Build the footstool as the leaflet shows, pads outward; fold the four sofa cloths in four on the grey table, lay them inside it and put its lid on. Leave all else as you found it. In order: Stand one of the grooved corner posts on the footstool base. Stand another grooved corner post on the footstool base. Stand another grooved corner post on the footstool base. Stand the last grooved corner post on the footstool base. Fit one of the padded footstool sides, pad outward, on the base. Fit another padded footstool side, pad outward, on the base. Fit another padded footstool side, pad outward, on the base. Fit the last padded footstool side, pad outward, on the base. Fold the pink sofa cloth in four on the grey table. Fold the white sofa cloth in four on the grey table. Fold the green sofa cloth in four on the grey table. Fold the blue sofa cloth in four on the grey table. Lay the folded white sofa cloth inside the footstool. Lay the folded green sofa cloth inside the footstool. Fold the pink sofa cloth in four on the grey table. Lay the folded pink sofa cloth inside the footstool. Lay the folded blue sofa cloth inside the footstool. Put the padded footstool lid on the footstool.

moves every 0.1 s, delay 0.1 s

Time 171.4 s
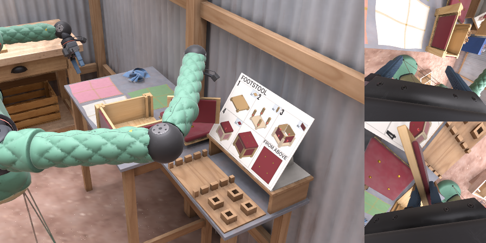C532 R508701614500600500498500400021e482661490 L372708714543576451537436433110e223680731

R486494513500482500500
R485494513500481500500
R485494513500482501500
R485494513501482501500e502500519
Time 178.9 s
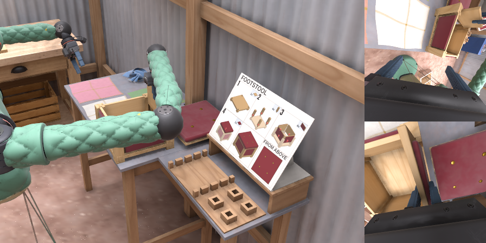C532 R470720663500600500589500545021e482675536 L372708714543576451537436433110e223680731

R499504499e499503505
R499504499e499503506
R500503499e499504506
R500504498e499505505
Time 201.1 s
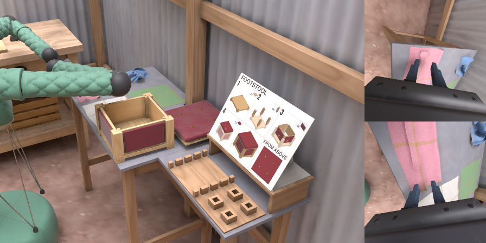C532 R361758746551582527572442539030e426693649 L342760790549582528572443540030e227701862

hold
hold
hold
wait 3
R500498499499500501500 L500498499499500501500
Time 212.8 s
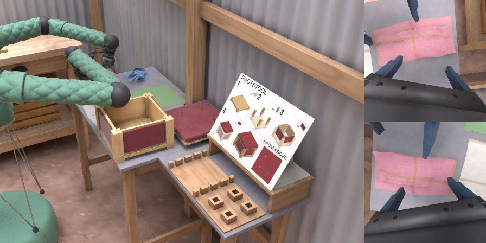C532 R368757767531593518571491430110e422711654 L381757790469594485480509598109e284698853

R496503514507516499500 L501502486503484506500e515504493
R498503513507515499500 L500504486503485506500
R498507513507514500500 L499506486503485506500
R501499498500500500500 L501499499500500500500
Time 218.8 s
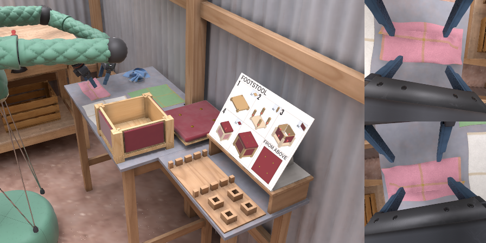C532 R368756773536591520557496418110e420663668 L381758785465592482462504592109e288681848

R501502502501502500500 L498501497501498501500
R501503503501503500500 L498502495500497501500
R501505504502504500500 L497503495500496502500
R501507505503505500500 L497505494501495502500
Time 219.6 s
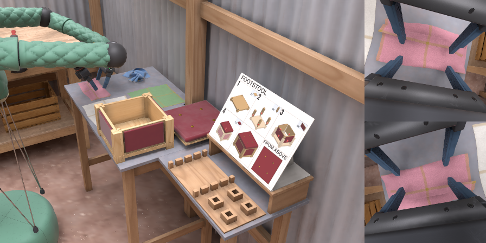C532 R370763777536591520549500413110e419670670 L379763782463591480452500588109e289684847

R502507501 L497507496
R502504500 L498504497
R501502499 L498501498
L499500499
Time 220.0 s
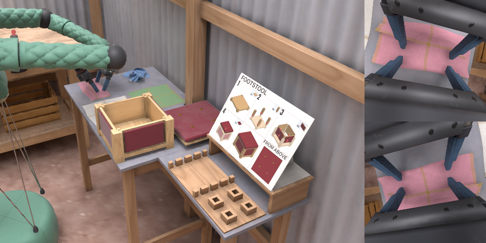C532 R371766777537591520549500413110e418672669 L378766781463590479451500587109e288685847

hold
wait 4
L499497498
hold
hold
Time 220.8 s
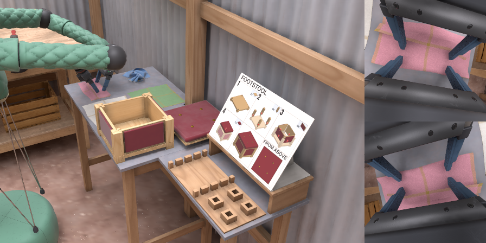C532 R371766777537591520549500413110e419672669 L378766781463590479452500587109e288685847

hold
L500499499
L499501498
L498503497
L497503497
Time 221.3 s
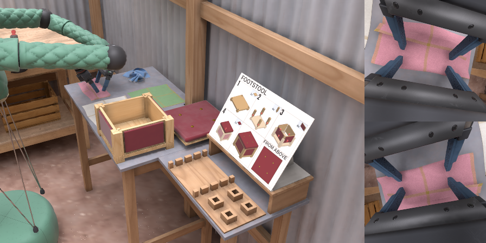C532 R371766777537591520549500413110e419672669 L377767781463590479451500587109e288686847

L498503498
L498504498
L497504498
hold
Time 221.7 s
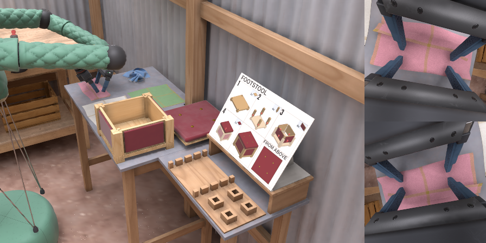C532 R371766777537591520549500413110e418672669 L377767781463591479451500587109e288686847

L498503499
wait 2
R499500499
R498501498500501499500e499501503
R496501497e499501503
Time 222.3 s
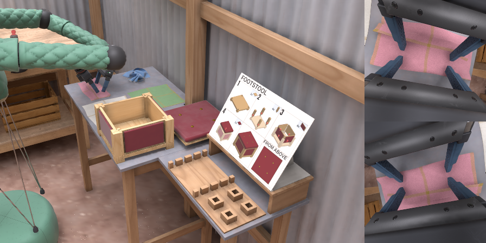C532 R370766777537591520548500412110e418672670 L377767781463591479451500587109e288686847

R495500497e499502502
R494499495
R493499495
R493499495
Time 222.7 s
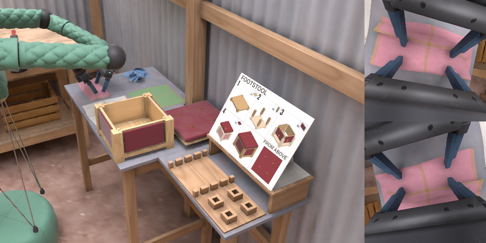C532 R368767776537591520548500412110e418672671 L377767781463591479451500587109e288686847

R493499495
R493498495
R493499495
R494499496
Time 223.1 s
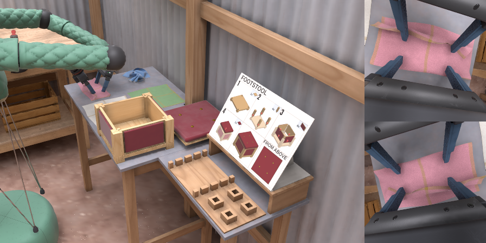C532 R365767774538590520548500412110e418673671 L377767781463591479451500587109e288686847

R495499497
hold
hold
hold
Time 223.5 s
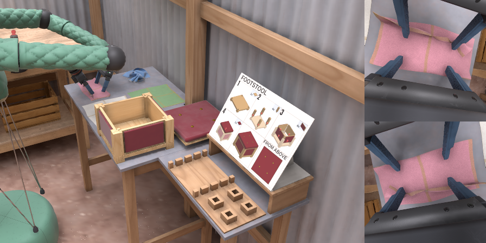C532 R364767774538590520548500412110e418674671 L377767781463591479451500587109e288686847

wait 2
R499499498
hold
R500499498
hold
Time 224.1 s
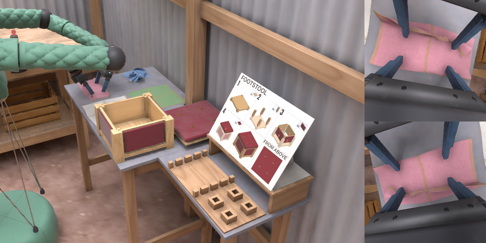C532 R364767774538590520548500412110e418674671 L377767781463591479451500587109e288686847

hold
R497499498
R496499497
R494498496e500500501
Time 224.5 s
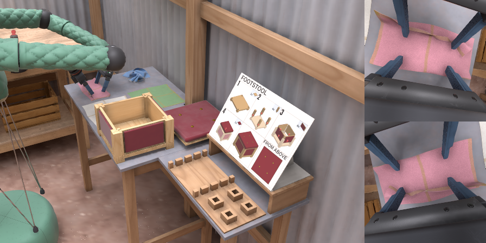C532 R364767773538590520548500412110e418674671 L377767781463590479451500587109e288686847

R493499495500499500500e500500501
R493499495e500501500
R493499495
R492499495
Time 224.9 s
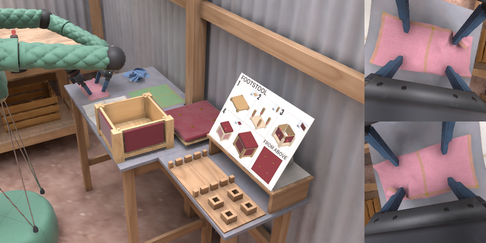C532 R361767772538590520548500412110e417674671 L377767781463591479451500587109e288686847

R492499495 L498504498
R493499495
R494499496
R494499496 L498503499
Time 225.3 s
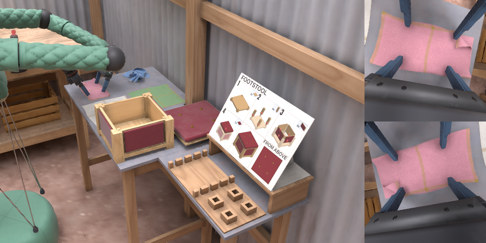C532 R358767770537590520548500412110e417675672 L377767781463591479451500587109e288686847

R495499497
hold
R499498498
hold
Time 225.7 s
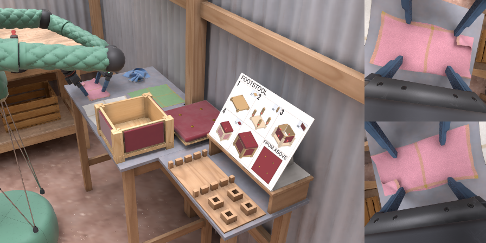C532 R357767769537590520548500412110e417675672 L377767781463591479451500587109e288686847

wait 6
R499496499
R499493499
R500488499501500501500e502493498
R500485500
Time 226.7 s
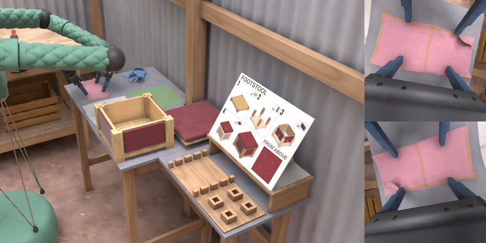C532 R357765769537590521548500413110e417673671 L377767781463591479451500587109e288686847

R501484505
R502486510 L498504498
R504490516
R505493519
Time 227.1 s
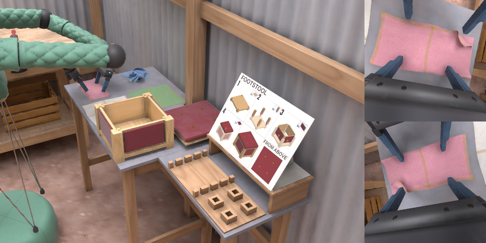C532 R357759773537591521548501412110e417671673 L377767781463591479451500587109e288686847

R504495518
R504495515e496498510 L498503499
R503496510e497497508
R502497506
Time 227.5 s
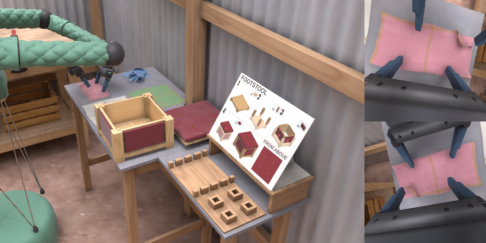C532 R360758780537591521548501412110e416669677 L377767781463591479451500587109e288686847

R500498503
hold
hold
hold
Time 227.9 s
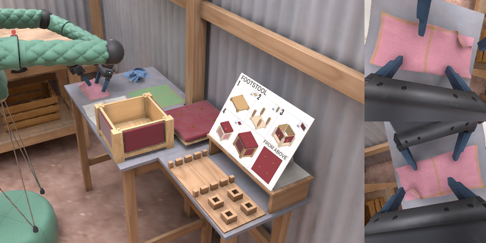C532 R360757782537591521548501412110e416669678 L377767781463591479451500587109e288686847

R501499498
R504501497
R507503496
R509504494499500500500
R512506493
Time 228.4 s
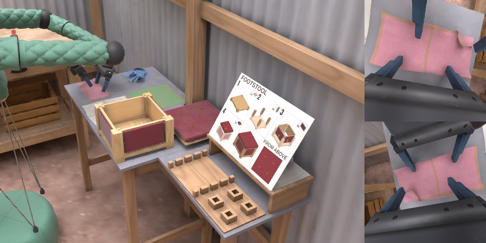C532 R363759781537591521549500413110e416669676 L377767781463591479451500587109e288686847

R514507493
R514508492
R512508493
R509509495e500504497
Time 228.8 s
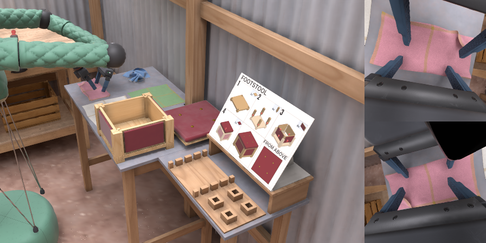C532 R368763778537591520548500413110e418671671 L377767781463591479451500587109e288686847

R505509497
R502507499
R500505499 L498504498
hold
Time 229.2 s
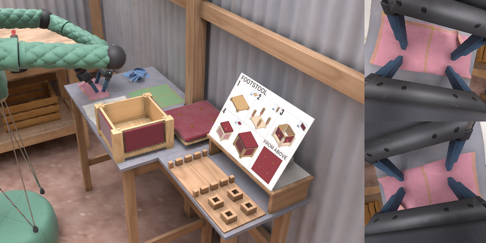C532 R370766778537591520548500413110e418672671 L377767781463591479451500587109e288686847

R500499499
L498503499
R500499499
R499499499
R497499500
R494499500
R492499500
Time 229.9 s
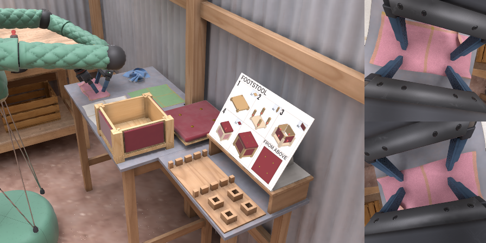C532 R369767778537591520548500413110e418673671 L377767781463591479451500587109e288686847

R491499501
R490499501
R489499501500500499500
R489499501
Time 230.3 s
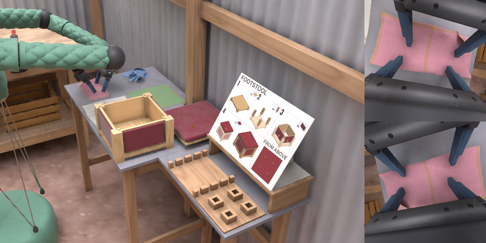C532 R366767779537591520548500412110e416674674 L377767781463591479451500587109e288686847

R489499501
R490499501e497502507
R490499500e497501507
R490499500
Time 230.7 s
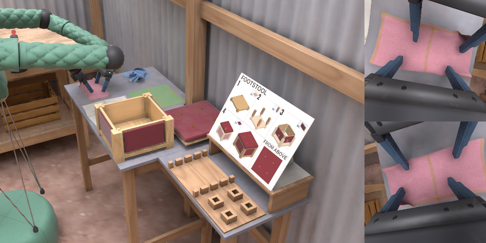C532 R361767780537590520548500412110e415674677 L377767781463591479451500587109e288686847

R489499499
R489499499 L498504498
R489499499
R489499500
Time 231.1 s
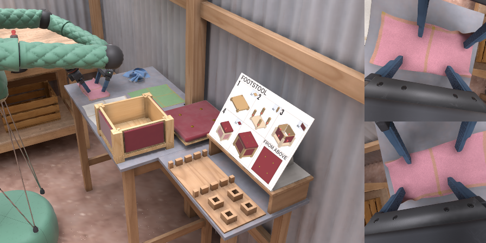C532 R357767780537590520548500412110e414676679 L377767781463591479451500587109e288686847

R490499499 L498503499
R491499499
R493499499
hold
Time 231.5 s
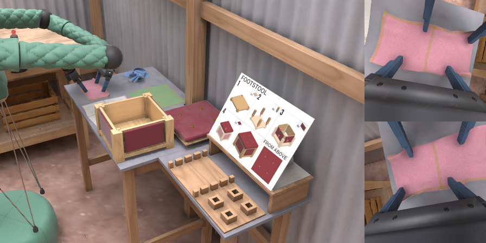C532 R353767780537590520548500412110e413677681 L377767781463591479451500587109e288686847

R498499499
hold
hold
R496499500
R492499500e497500506
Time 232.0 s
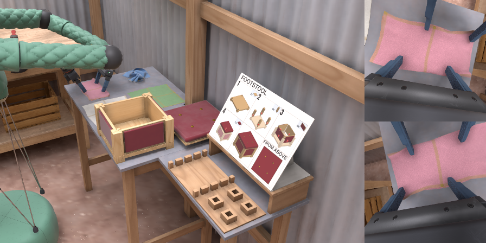C532 R352767780537590520548500412110e412677682 L377767781463591479451500587109e288686847

R490499499501500501500
R491498499
R494499499 L498504498
hold
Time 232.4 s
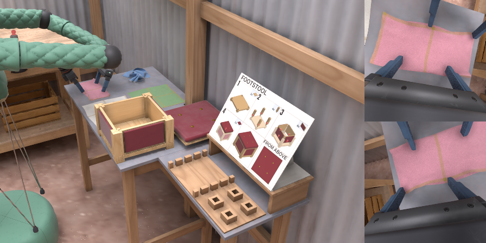C532 R348767780537591521548501412110e411677683 L377767781463591479451500587109e288686847

hold
hold
R500495498 L499499499
R500491498 L500493500
R499485498499500500500 L502484502501501499500
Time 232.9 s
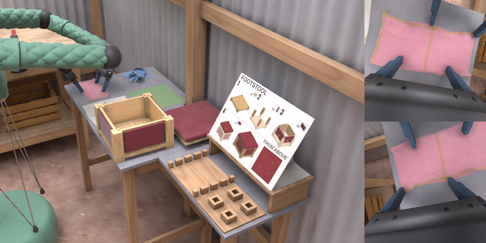C532 R348766780537591521548501412110e412677683 L377767781463590479451500587109e288686847

R500481498499500500493 L503476506501502499492
R503479497498500502500e504489496 L502474515500505497500
R507480496498500504480e507489490 L500477525500508495484
R510483495497501507500e508492486 L499479532500510494500
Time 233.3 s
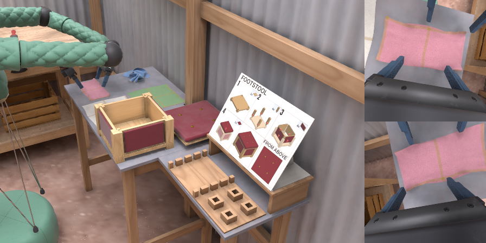C532 R349758780535592519549500413092e413672681 L378758786465592482456501590093e285680850

R513486495495500508488 L498481534500511494492
R516486495495500509500 L498481535499512494500
R516486495495500509487 L498480535500512493491
R515487494495500509500 L498481534500511493500
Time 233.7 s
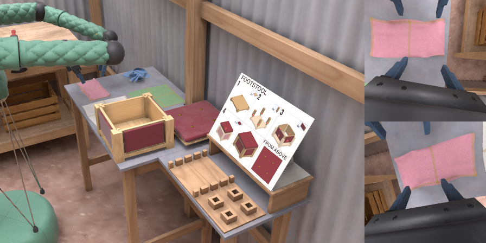C532 R355753778523596513548500412067e417669673 L378750801471595486472505596077e276674855

R514486495495500509488 L498481534500511494492
R515486495495500510500 L498481535500511494500
R514487495495500509491 L499481533500511493494
R513488495496500508500 L498483530500510494500
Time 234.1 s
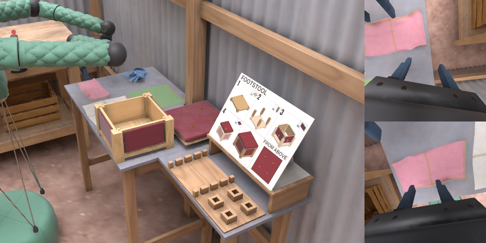C532 R362747776510599505548500412044e420667667 L377743816478597490489508599062e268670858

R511489496496500506496 L498485525500508495497e492493503
R508492496497500505500 L499489518500506497500e495494502
R505494497498501503500 L500492511500504498500
L500496505
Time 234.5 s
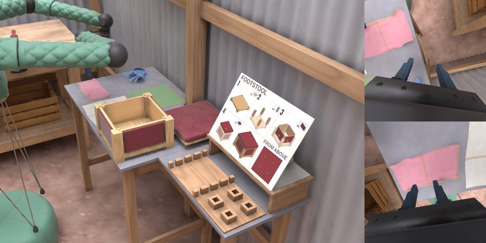C532 R366743775501600500548499412040e421667664 L377737826484598492501509600059e263666860

R500498499500500501500 L499497501
R500499499 L499498499500500499500
hold
hold
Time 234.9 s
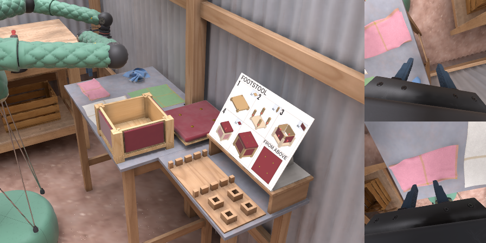C532 R367743775500600499548500412040e421667663 L377737828485599492502509600059e262666860

R499502499
R500506499
R501511499e498508503
R502516499500499499500e497509505
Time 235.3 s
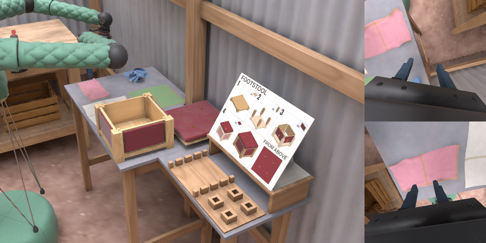C532 R367745775500600500548500412040e421668663 L377737828485599492502509600059e262666860

R502521500e497512504
R502523500501499500497e496517503
R503525500501499500500e496517503
R503525499
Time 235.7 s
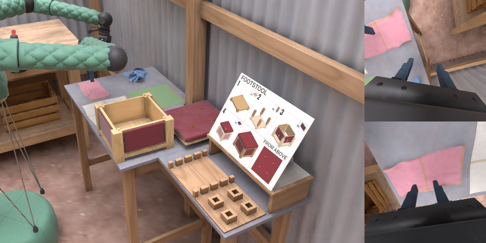C532 R368755776500600500549500413037e420673664 L377737828485599492502509600059e262666860

R502523499500499500500
R502517500
R501513500
R500508499
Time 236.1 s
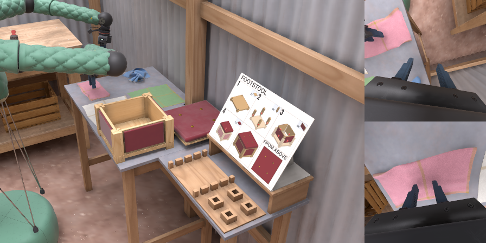C532 R369765776500600500550500414037e419678664 L377737828485599492502509600059e262666860

R500503499
hold
hold
hold
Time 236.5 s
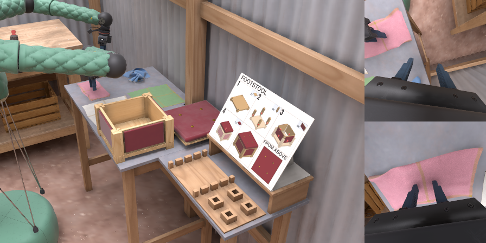C532 R369766776500600500550500414037e419679664 L377737828485599492502509600059e262666860

R499499499
R499500499
R500501499
R500502499
R499502498
R499502498
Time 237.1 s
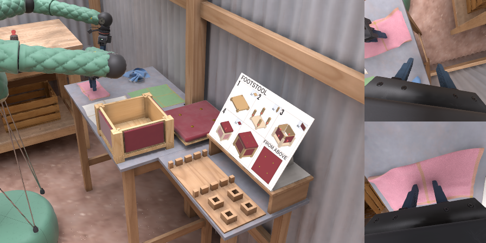C532 R369768776500600500550500414037e419680664 L377737828485599492502509600059e262666860

R500501499
R500502499
R499502499500500500492
hold
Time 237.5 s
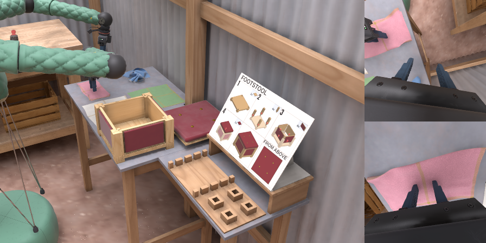C532 R369768776500600500550500414037e419680664 L377737827485599492502509600059e262666860

hold
hold
R499501498
hold
R500501498500500500494
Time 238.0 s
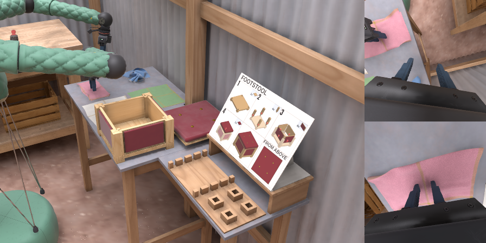C532 R369768776500600500550500414029e419680664 L377737828485599492502509600059e262666860

hold
hold
hold
R499502498500500500494
hold
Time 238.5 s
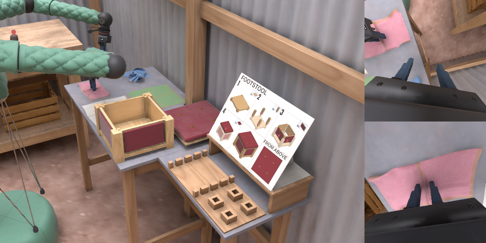C532 R369768776500600500550500414017e419680664 L377737828485599492502509600059e262666860

hold
R499501499
R499501499500500500494
hold
R499502498
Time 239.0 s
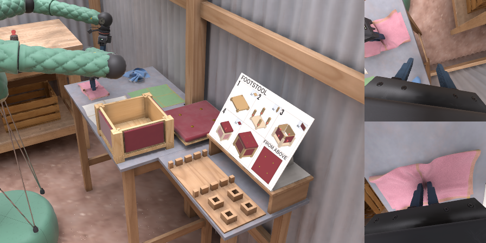C532 R369768776500600500550500414012e419680664 L377737828485599492502509600059e262666860

hold
R499501498500500500496
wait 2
R499502498
R499502498500500500495
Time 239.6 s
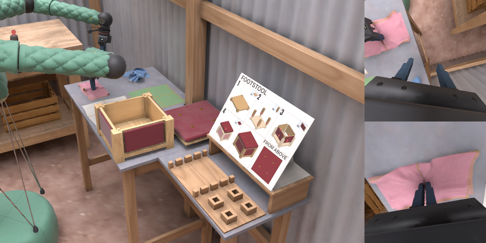C532 R369768776500600500550500414006e419680664 L377737828485599492502509600059e262666860

hold
R499501498
hold
hold
R499502498
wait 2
R499502498500500500510
hold
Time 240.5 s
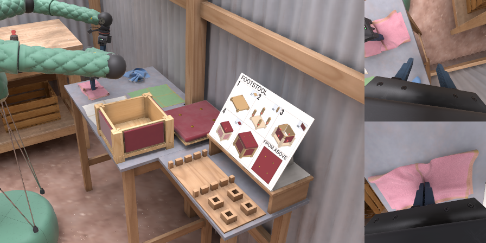C532 R369768776501600500550500414002e419680664 L377737828485599492502509600059e262666860

hold
hold
R499502499500500500509
hold
